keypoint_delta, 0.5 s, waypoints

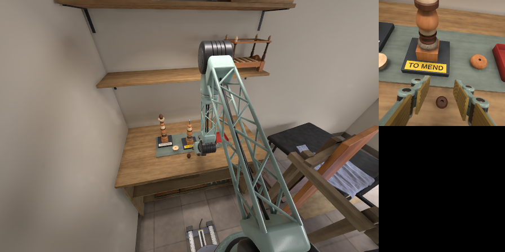R 75 843 743, -10 76 64, 99 0 16, 54. Base. Camera 934, 0 63 78, 100 0 0

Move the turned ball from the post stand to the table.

R445329561489502491496502502 B500500500
